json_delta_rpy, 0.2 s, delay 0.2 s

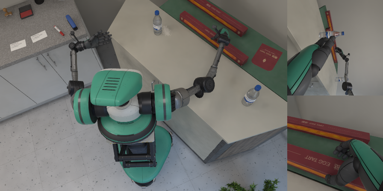R 628 -611 72, 45 33 -83, 65 -75 6, 60, tips 15 9 124, 21 84 125, 4 84 125, -13 85 121, -27 87 109. L 562 181 189, -43 -81 40, -76 56 34, 30, tips 55 -104 74, 27 -144 96, 4 -154 102, -17 -145 98, -40 -123 85. Base. Camera -446 -189 1413, 42 7 -90, -2 -100 -9

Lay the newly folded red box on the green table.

{"right": {"position": {"x": -37.9, "y": -29.3, "z": 2.2}, "rotation": {"roll": -4.7, "pitch": -1.9, "yaw": -3.1}, "grip": 0.27, "thumb": {"thumb_x": -1.0, "thumb_y": 4.4, "thumb_z": 0.1}, "index": {"index_x": 0.0, "index_y": -7.0, "index_z": 0.1}, "middle": {"middle_x": 0.0, "middle_y": -7.6, "middle_z": 0.1}, "ring": {"ring_x": 0.0, "ring_y": -7.6, "ring_z": 0.1}, "little": {"little_x": 0.0, "little_y": -7.2, "little_z": 0.0}}}
